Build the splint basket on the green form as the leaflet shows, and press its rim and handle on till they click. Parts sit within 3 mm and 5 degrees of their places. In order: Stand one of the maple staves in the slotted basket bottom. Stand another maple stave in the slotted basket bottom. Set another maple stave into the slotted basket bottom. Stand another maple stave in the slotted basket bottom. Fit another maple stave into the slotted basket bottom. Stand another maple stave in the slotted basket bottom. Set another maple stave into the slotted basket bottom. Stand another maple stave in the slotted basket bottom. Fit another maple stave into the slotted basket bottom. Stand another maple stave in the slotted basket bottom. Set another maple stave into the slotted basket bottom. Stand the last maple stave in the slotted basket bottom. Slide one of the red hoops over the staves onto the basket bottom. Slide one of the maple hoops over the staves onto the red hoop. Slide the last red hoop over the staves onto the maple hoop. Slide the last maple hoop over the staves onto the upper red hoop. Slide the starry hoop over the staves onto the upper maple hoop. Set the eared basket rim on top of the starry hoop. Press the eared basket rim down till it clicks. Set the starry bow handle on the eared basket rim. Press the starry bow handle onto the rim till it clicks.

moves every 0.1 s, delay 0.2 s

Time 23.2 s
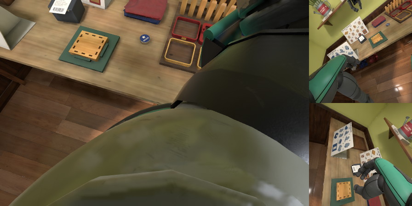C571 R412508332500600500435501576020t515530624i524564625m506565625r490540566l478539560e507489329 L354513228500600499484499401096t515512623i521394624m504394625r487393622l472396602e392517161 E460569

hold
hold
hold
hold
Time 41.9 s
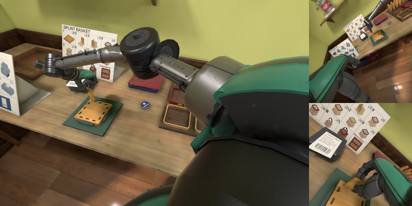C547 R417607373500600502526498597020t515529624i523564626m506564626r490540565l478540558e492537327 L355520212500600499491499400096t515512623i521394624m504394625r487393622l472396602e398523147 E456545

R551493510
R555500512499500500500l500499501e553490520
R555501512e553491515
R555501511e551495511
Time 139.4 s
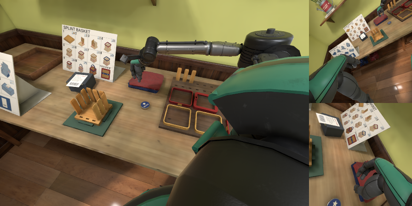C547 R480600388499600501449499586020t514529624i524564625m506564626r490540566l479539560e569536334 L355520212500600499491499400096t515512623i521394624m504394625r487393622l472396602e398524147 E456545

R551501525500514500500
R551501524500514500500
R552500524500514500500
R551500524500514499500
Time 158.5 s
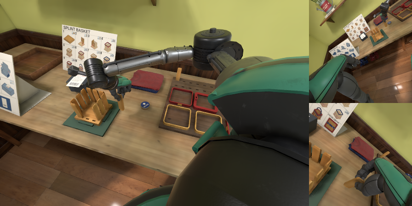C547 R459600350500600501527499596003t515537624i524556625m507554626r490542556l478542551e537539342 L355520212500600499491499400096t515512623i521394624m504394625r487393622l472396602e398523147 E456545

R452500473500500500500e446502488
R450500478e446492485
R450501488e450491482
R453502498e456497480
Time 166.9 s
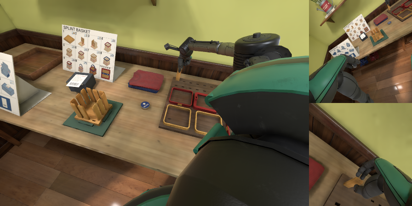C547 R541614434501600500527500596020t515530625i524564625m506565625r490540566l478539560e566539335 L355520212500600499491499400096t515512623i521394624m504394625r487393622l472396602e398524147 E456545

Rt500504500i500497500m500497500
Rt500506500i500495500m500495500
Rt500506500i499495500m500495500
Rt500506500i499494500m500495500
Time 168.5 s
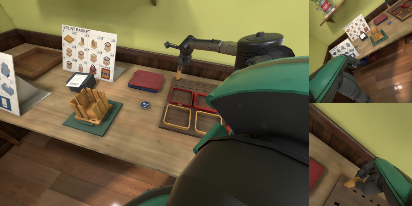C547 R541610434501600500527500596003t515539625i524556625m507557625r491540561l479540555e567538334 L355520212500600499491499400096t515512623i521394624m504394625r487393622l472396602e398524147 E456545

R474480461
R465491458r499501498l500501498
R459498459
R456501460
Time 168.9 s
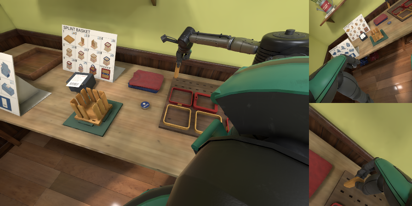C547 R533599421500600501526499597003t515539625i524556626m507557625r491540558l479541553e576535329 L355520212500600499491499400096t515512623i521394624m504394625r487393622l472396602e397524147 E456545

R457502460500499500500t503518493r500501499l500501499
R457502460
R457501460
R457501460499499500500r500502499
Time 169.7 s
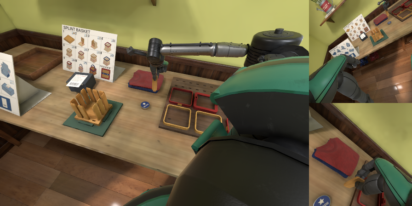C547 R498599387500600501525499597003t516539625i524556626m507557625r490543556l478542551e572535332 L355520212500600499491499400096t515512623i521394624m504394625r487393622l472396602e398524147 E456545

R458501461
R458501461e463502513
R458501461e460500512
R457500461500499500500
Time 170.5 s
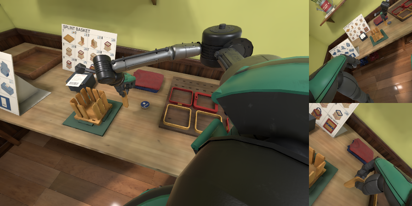C547 R463599354501600502523498597003t516539625i524556626m507557625r490543556l478542551e543537341 L355519212500600499491499400096t515512623i521394624m504394625r487393622l472396602e398523147 E456545

R454501466e448503492
R452501470500499500500e448503488
R454503476e451505485
R461506492
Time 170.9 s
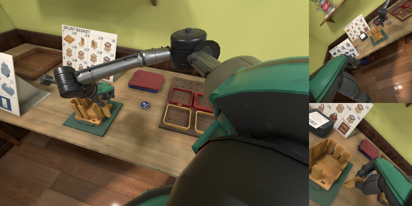C547 R444601340502600501522499597003t516539625i524556626m507557625r490543556l478542551e521540340 L355520212500600499491499400096t515512623i521394624m504394625r487393622l472396602e398524147 E456545

R471509507500499501500
R483513515
R491515516
R497510510
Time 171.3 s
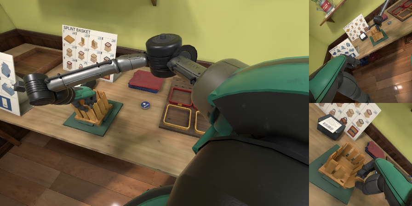C547 R428604338502600501521499598003t516539625i524556626m507557625r490543556l478542551e505542335 L355520212500600499491499400096t515512623i521394624m504394625r487393622l472396602e398524147 E456545

hold
R501500501501500500500
R501500500
hold
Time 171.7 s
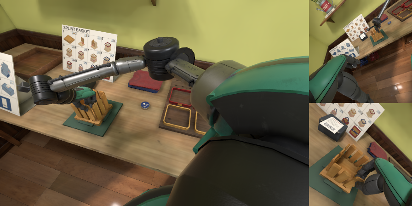C547 R427607341502600501521499598003t516539625i524556626m507557625r490543556l478542551e503543334 L355520212500600499491499400096t515512623i521394624m504394625r487393622l472396602e398524147 E456545

R500500499501503500500
R499501499502506500500
R499502499503506500500
R500503499502505499500
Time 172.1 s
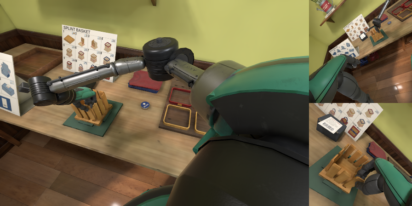C547 R427607341502600502524497597003t516539625i524556626m507557625r490543556l478542551e503544333 L355520212500600499491499400096t515512623i521394624m504394625r487393622l472396602e398524147 E456545

R500504499501503499500
R500505500
R501506500
R500500500
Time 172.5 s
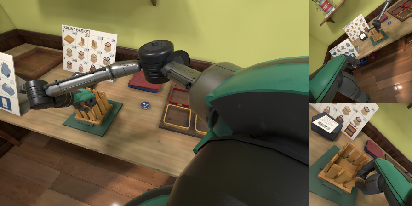C547 R427609341503600505530494595003t516539625i524556626m507557625r490543556l478542551e500545332 L355520212500600499491499400096t515512623i521394624m504394625r487393622l472396602e398524147 E456545

hold
R500498501
hold
hold
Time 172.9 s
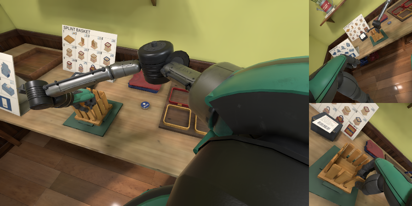C547 R427609341503600505530494595003t516539624i524557626m507557625r490543556l478542551e500545332 L355520212500600499491499400096t515512623i521394624m504394625r487393622l472396602e398524147 E456545

hold
R500499500
R500496500
R500493500
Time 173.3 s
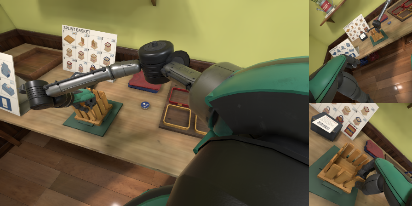C547 R427609341503600505530494595003t516539624i524557626m507557625r490543556l478542551e500545332 L355520212500600499491499400096t515512623i521394624m504394625r487393622l472396602e398524147 E456545

hold
hold
hold
hold
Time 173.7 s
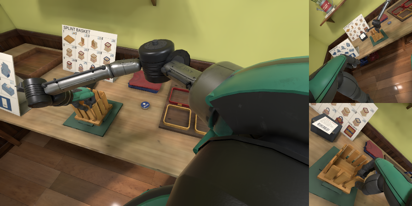C547 R427607341503600505530494595003t516539624i524557626m507557625r490543556l478542551e500544332 L355520212500600499491499400096t515512623i521394624m504394625r487393622l472396602e398524147 E456545

R501502500499500502500
R501505500499499503500
R502506500499499503500
R501506500
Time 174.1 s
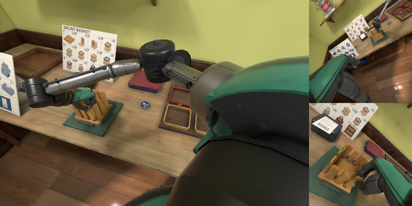C547 R427608341501600504530496595003t516539624i524557626m507557625r490543556l478542551e501545332 L355520212500600499491499400096t515512623i521394624m504394625r487393622l472396602e398524147 E456545

R500505500
R500506500
R500506500
R500506500
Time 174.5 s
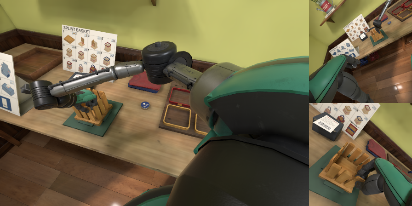C547 R427610341499600503529497596003t516539624i524557626m507557625r490543556l478542551e502546333 L355520212500600499491499400096t515512623i521394624m504394625r487393622l472396602e398524147 E456545

hold
Rm498491495
hold
hold
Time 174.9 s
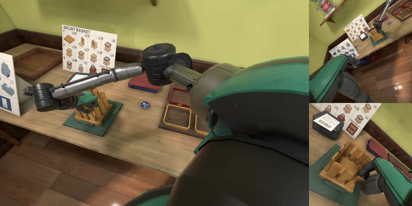C547 R427612341500600504529497596003t516539624i524557626m507557625r490543556l478542551e502547332 L355520212500600499491499400096t515512623i521394624m504394625r487393622l472396602e398524147 E456545

hold
R501500500t501511496i499494498m500495498
Rt500503499i500499499m500499499
Rt500499500i500501500m500501500
Rt500499500i500502500m500501500
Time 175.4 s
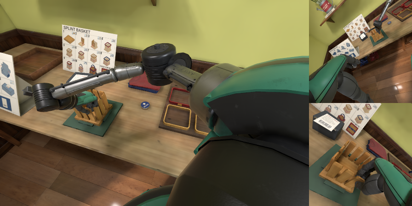C547 R427612341499600504529497596003t516539625i524557626m506557625r490543556l478542551e502547332 L355520212500600499491499400096t515512623i521394624m504394625r487393622l472396602e398524147 E456545

Rt500498500i500502500m500502500
Rt500498500i500502500m500503500
Rt500494500i500504500m500505500r500499502l500499501
Rt500495500r500496503l500500503
Rm500501500r500499505l500499504
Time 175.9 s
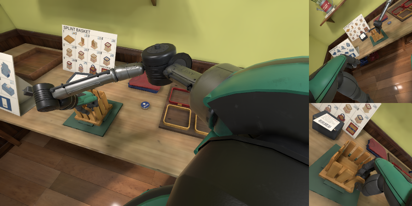C547 R427612341500600503529497596009t516536625i524560626m506560625r490543556l478542551e502547332 L355520212500600499491499400096t515512623i521394624m504394625r487393622l472396602e398524147 E456545

Rr500499504
R500496500t500498500i500502500m500501500r500501505l501498505
R500486500r500499505l501498503
R503476502t500502499i500498499m501500500r500499504l501499504
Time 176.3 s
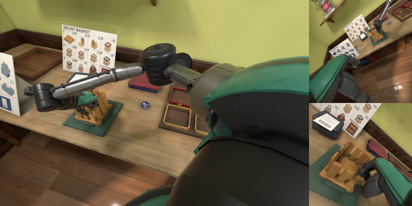C547 R427612341500600503529497596017t515531625i524563626m506563625r490541560l478541555e502547332 L355520212500600499491499400096t515512623i521394624m504394625r487393622l472396602e398524147 E456545

R513470507t500508498i499495499m500497499l500500501e515484510
R525472514t500503500i500497500m500497500l500500501e527483514
R538486521t500504499i500498499m500499499e539490516
R545501526499500500500t500497501i500501500m500501501e546496515
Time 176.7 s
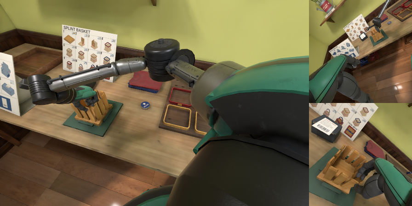C547 R429604342499600504529497596014t515533624i524562625m506563625r490540566l479539559e505543335 L355520212500600499491499400096t515512623i521394624m504394625r487393622l472396602e398524147 E456545

R548509527t500498501m500500501
R548508527i500501501
R548508527m500499500
R547507527
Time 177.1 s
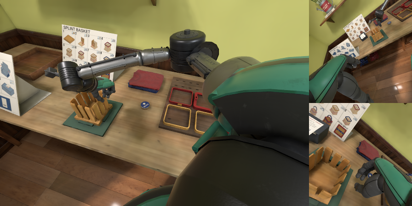C547 R446601352499600503529497596013t515533624i523561625m506562625r490540566l478539559e523540340 L355520212500600499491499400096t515512623i521394624m504394625r487393622l472396602e398524147 E456545

R547507526499499499500e547494498
R548507527e545492495
R548507527
R547508527
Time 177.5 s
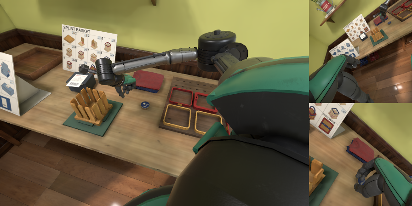C547 R466605363499600502528498596013t515533625i523561626m506561625r490540566l478539559e543540341 L355520212500600499491499400096t515512623i521394624m504394625r487393622l472396602e398523147 E456545

R547508527
R548508527
R548507527499500500500
R548507526
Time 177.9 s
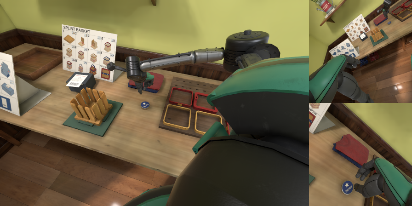C547 R486608375500600502528498596013t515533625i523561626m506561625r490540566l478539559e561538337 L355520212500600499491499400096t515512623i521394624m504394625r487393622l472396602e398524147 E456545

R547507526
R547507527
R547508527
R548507527500500500500
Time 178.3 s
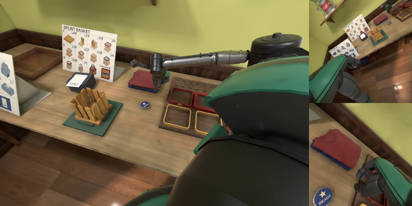C547 R506611386499600501528499596013t515533625i523561626m506561625r490540566l478539559e575537330 L355520212500600499491499400096t515512623i521394624m504394625r487393622l472396602e398524147 E456545

R548507527
R547508526
R544510525500500500500
R538513521
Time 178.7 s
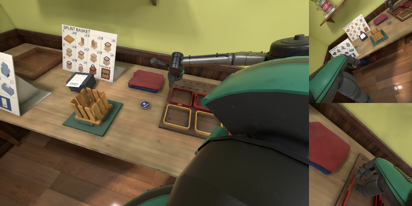C547 R526615397499600500528500596013t515533625i523561626m506561625r490540566l478539559e583535324 L355520212500600499491499400096t515512623i521394624m504394625r487393622l472396602e398524147 E456545

R524517514
R512518507
R504511502
R501504500
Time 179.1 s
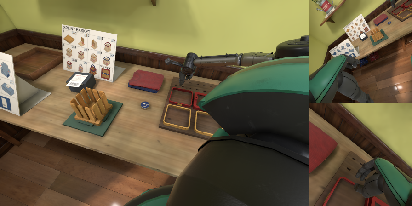C547 R541620406499600500528500596013t515533625i523561626m506561625r490540566l478539559e585535322 L355520212500600499491499400096t515512623i521394624m504394625r487393622l472396602e398524147 E456545

hold
hold
R498508499500499499500
R496517499500498499500
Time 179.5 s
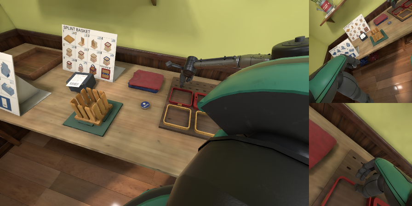C547 R542623407499600500528500596013t515533625i523561626m506561625r490540566l478539559e584536323 L355520212500600499491499400096t515512623i521394624m504394625r487393622l472396602e398524147 E456545

R497521499
R499520499
R500512500
hold
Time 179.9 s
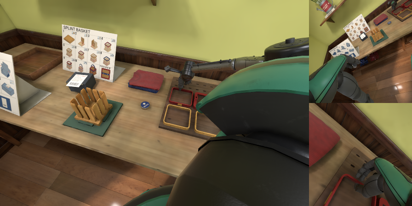C547 R541630406500600500526500597013t515533625i523561626m506561625r490540566l478539559e582537325 L355520212500600499491499400096t515512623i521394624m504394625r487393622l472396602e398523147 E456545

R500500500500500500500
Rt500504500i500497500m500497500
Rt500506500i500494500m500495500
Rt500506500i500494500m500495500
Rt500506500i500494500m500494500
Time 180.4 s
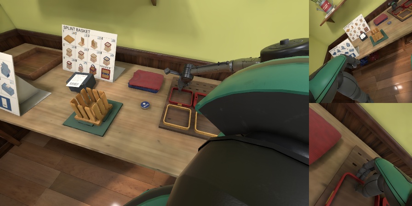C547 R541632406500600500526500597012t515533625i524560626m506560625r490540566l478539559e581538326 L355520212500600499491499400096t515512623i521394624m504394625r487393622l472396602e398524147 E456545

Rt500506500i500494500m500494500
Rt500505499i500497499m500499499
Rt501511496i499496497m500497497r500501499l500500499
Rt501516493i498493496m500495496r500500497l501500497
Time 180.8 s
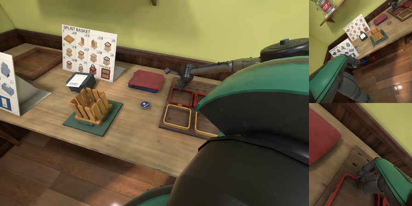C547 R541632406500600500526500597002t515538626i524555627m506555626r490540566l478539559e581538326 L355520212500600499491499400096t515512623i521394624m504394625r487393622l472396602e398524147 E456545

Rt502517493m499493497
R500498500i498492497m499493497r500500497l501501497
R500489500i498492497r500500497l501501497
R500478500r500500497
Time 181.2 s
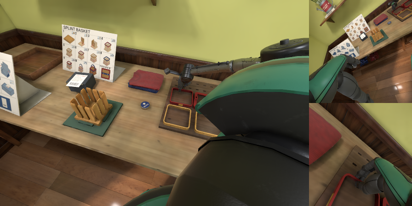C547 R541632406500600500526500597000t515540624i524555626m506555625r490540563l479539557e581538326 L355520212500600499491499400096t515512623i521394624m504394625r487393622l472396602e398523147 E456545

R497465499r500500497l500500498
R489457497
R473461492499500500500r500501497l500500498
R458473488
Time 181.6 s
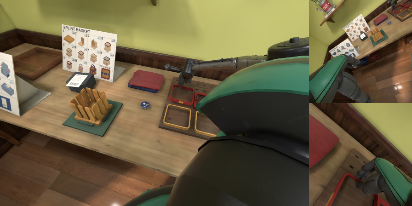C547 R541624406500600500526500597000t515540624i524555626m506555625r491540560l479540554e583536323 L355520212500600499491499400096t515512623i521394624m504394625r487393622l472396602e398523147 E456545

R448483487499500500500
R446487487r499501499l500501499e479502519
R445488486499501500500
R446487486499501500500
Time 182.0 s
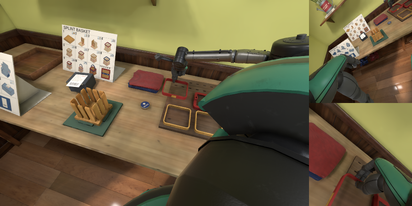C547 R525611402500600500526500597000t515540624i524555626m506555625r491541557l479540552e582536325 L355520212500600499491499400096t515512623i521394624m504394625r487393622l472396602e398523147 E456545

R446490485498500500500r500502499l500501499
R446489486
R446488486499500500500
R446488485e461499515
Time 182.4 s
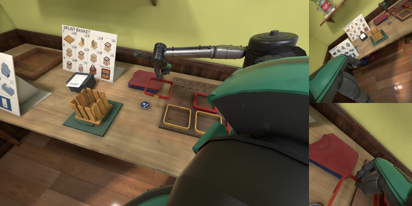C547 R503607396500600498527502596000t515540624i524555626m506555625r490542556l478541551e570537333 L355520212500600499491499400096t515512623i521394624m504394625r487393622l472396602e398524147 E456545

R446488485499500500500e456498514
R446488486499500500500e455498511
R446490486e454500508
R445490486499500500500e452500505
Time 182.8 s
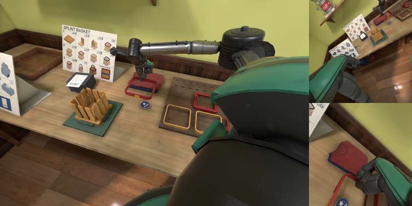C547 R480602390501600497527503596000t515540624i524555626m506555625r490543556l478542551e553537339 L355520212500600499491499400096t515512623i521394624m504394625r487393622l472396602e398524147 E456545

R446493485e450500502
R446495485
R445498485
R445500485
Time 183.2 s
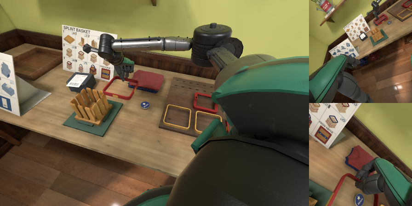C547 R457598383501600495527504596000t515540624i524555626m506555625r490543556l478542551e533536342 L355520212500600499491499400096t515512623i521394624m504394625r487393622l472396602e398524147 E456545

R446501485
R450501486
R461504489e460501482
R474507493i498491497
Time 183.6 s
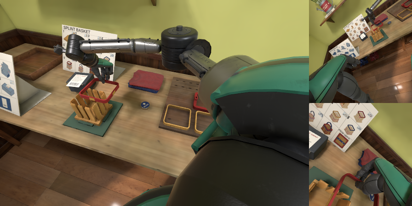C547 R434598377501600495527505596000t515540624i524555626m506555625r490543556l478542551e511538338 L355520212500600499491499400096t515512623i521394624m504394625r487393622l472396602e398524147 E456545

R488505498
hold
hold
hold
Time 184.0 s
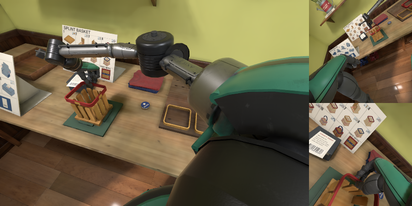C547 R422600374501600495527504596000t515540624i524554626m506555625r490543556l478542551e498539332 L355520212500600499491499400096t515512623i521394624m504394625r487393622l472396602e398524147 E456545

R500500500
R499502499501501500500
R499504499502502500500
R499505500502503499500
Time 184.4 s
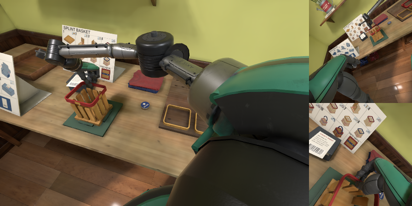C547 R422600374501600495527504596000t515540625i524554626m506555625r490543556l478542551e498539332 L355520212500600499491499400096t515512623i521394624m504394625r487393622l472396602e398524147 E456545

R500505500502502499500
R499506499502502499500
R500506500
R500505500
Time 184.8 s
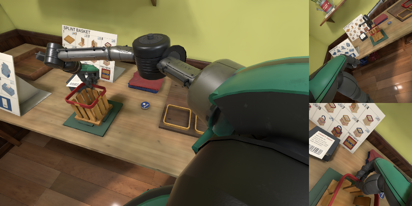C547 R422602374502600498530501595000t515540625i524554626m506555625r490543556l478542551e496541330 L355520212500600499491499400096t515512623i521394624m504394625r487393622l472396602e398524147 E456545

R500505500t503515495i497491496
R500506500
R501506500
R500506500
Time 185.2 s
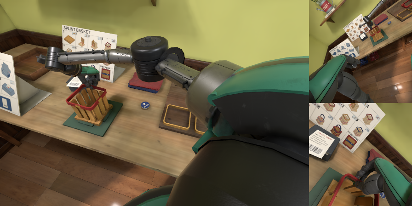C547 R422605374502600499531500595000t515539625i524554626m506555625r490543556l478542551e495542330 L355520212500600499491499400096t515512623i521394624m504394625r487393622l472396602e398524147 E456545

R500506500
R500506499
hold
R500501500
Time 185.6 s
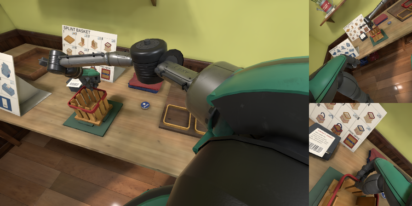C547 R422608374502600499531500595000t515539625i523554625m506554625r490543556l478542551e495543329 L355520212500600499491499400096t515512623i521394624m504394625r487393622l472396602e398524147 E456545

hold
hold
R501505500499498500500t503516494i499492497m500495498
R501510499499497500500
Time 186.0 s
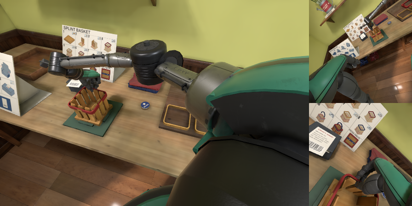C547 R422609374502600499531500595000t515539625i523554625m506554625r490543556l478542551e495544329 L355520212500600499491499400096t515512623i521394624m504394625r487393622l472396602e398524147 E456545

R500515499
R499517499
R500518499
R500516498t502512496i498494498m500496498
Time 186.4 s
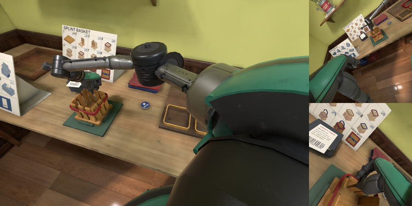C547 R422612374502600498529501596000t515539625i524554626m506555625r490543556l478542551e495546329 L355520212500600499491499400096t515512623i521394624m504394625r487393622l472396602e398524147 E456545

R500510498t501504499i499498499m500499499
Rt500499500i500501500m500501500
Rt500499500m500501500
Rt500499500i500502500m500502500
